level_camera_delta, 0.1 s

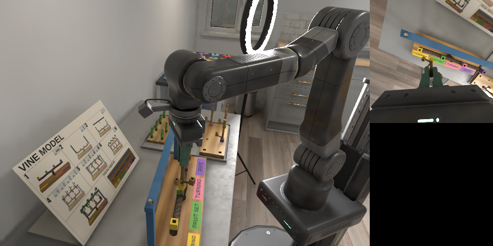R 12 385 476, 0 100 0, -31 0 95, 8. Base. Camera 692, 2 51 86, 100 -4 0

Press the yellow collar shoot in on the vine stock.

R489500455500470500492 B500500500
